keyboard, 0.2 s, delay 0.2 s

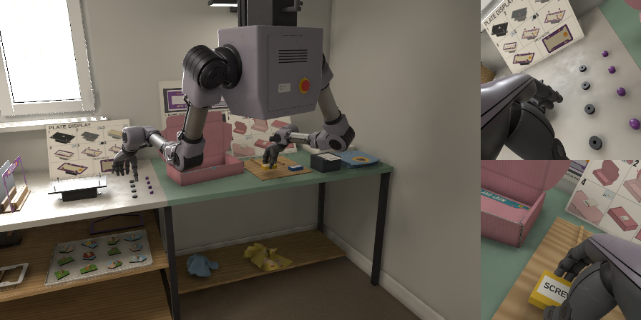R 132 553 1758, -23 97 -8, -35 0 94, 39, tips 15 20 124, 23 74 126, 5 74 126, -13 74 121, -32 68 110. L -488 502 1478, 0 100 0, 65 0 -76, 96, tips 15 12 123, 26 -105 124, 5 -106 125, -16 -106 122, -40 -102 103. Base. Camera 610, -1 29 96, 100 2 0

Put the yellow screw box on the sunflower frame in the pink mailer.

R> r16 x13 thumb 0 -1 0 index 1 1 0 middle 0 1 0
